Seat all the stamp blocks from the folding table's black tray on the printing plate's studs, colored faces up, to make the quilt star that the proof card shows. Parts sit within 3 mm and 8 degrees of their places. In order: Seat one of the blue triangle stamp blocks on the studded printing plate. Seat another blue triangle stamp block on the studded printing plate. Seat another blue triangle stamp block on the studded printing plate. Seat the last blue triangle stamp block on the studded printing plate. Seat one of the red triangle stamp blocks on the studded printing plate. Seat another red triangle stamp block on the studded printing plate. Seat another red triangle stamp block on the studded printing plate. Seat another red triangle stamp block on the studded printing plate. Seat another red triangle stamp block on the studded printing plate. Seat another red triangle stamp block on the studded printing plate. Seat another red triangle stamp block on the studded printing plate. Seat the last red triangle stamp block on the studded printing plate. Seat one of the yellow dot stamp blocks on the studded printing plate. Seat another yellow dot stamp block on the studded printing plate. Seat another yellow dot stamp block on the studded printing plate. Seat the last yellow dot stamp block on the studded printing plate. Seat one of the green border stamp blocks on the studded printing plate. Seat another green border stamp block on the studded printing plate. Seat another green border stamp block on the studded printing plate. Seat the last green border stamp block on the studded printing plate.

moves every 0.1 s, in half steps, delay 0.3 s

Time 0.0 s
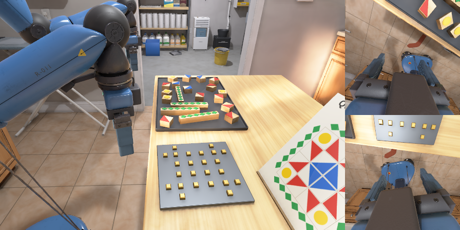C531 R472574343500600500535500406094e407540303 L457574470500600500535500406094e393529423

hold
R492500494
R479502484501500498500
R465504472503500495500
R453504461502500492500
R438506451501500494500
R424508442503500495500 L498498499
R420506437503500495500
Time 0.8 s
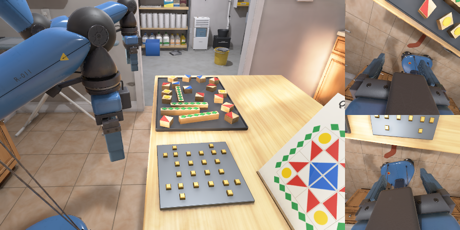C531 R467575339503600501535500406094e402541299 L457574470500600500535500406094e393529423

R416506436500500496500
R416506436500500496500
R418506437
R418504437
R416502436500500500500
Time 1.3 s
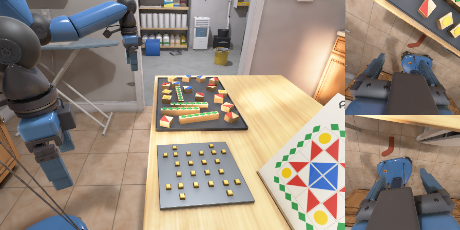C531 R443577320509600503535500406094e370537281 L457574470500600500535500406094e393529423

R423502441
R434502449
R451500460
R467500473
R481500485
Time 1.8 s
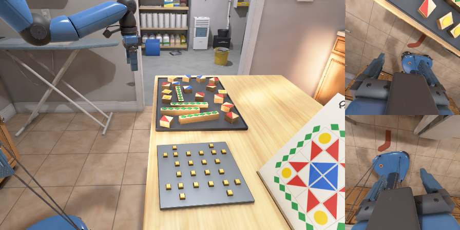C531 R422578304509600504535500406094e340522278 L456574470500600500535500406094e393529423

hold
hold
hold
hold
hold
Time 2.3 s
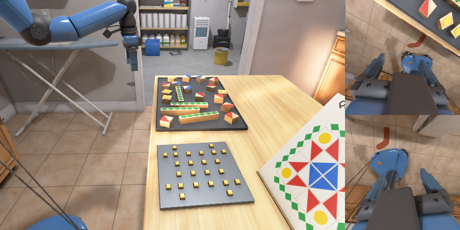C531 R417577300509600503535500406094e333517284 L457574470500600500535500406094e393529423

hold
B503501497
R500500500501500498500 B509503493
B515506488
B520508484
B525510480
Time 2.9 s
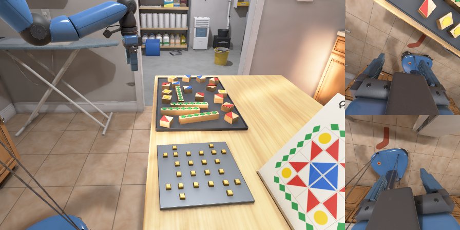C531 R417577300509600503534500406094e334516285 L458574470500600500534500406094e396529424

B529511476
B533512473
B536513471
B538514469
B539514468
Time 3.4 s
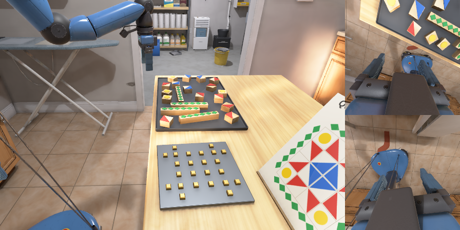C531 R425577305510599503527500404094e341516297 L478574471500600500527500404094e414529430

B540514468
B539515468
B538514468
B536513470
B533512473
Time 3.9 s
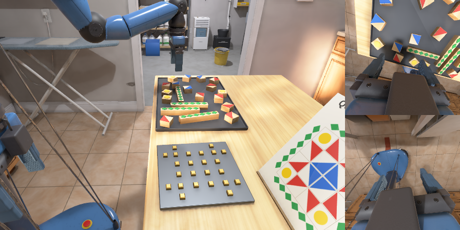C531 R439578311510599502515500401094e354516314 L511574470500600500515500401094e443529437

B529511476
B525509480
B520508484
B515506488
B509504492
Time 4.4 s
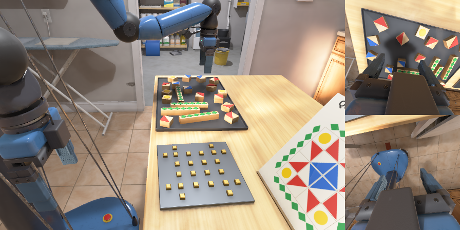C531 R451578315510599500505500400094e366516326 L540574465500600500505500400094e467529439

B504502497
hold
hold
hold
hold
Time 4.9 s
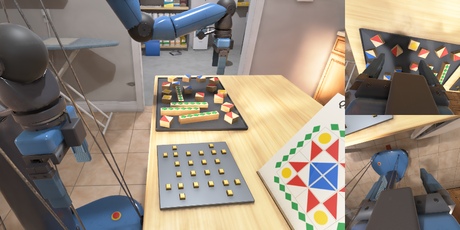C531 R455578316510599500502500400094e370516329 L548574464500600500501500400094e473529440

hold
L496504512500494500460
L488506525500490500460
L480510540500486500460
L474514553500484500460
